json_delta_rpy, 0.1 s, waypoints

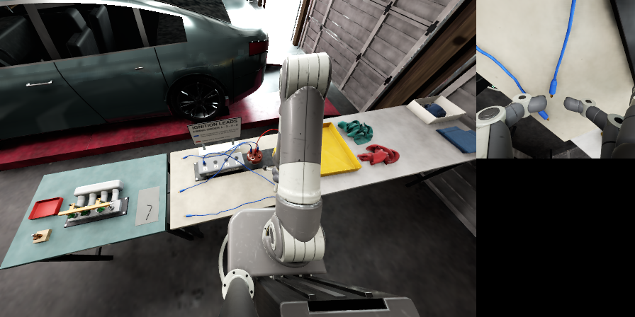R 382 -106 776, -2 -16 -99, 89 -45 5, 26, tips 0 -26 158, 30 125 157, 0 23 160, -30 125 157. Base. Camera 9 154 1652, 54 -2 -84, -3 -100 0

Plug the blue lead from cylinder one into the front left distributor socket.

{"arm": {"position": {"x": -0.5, "y": 0.1, "z": -15.9}, "rotation": {"roll": -5.5, "pitch": 2.5, "yaw": -4.1}, "thumb": {"thumb_x": 0.0, "thumb_y": -0.6, "thumb_z": -0.3}, "index": {"index_x": 0.0, "index_y": 0.2, "index_z": -0.5}, "middle": {"middle_x": 0.0, "middle_y": 0.1, "middle_z": 0.1}, "ring": {"ring_x": 0.0, "ring_y": 0.0, "ring_z": 0.1}}}
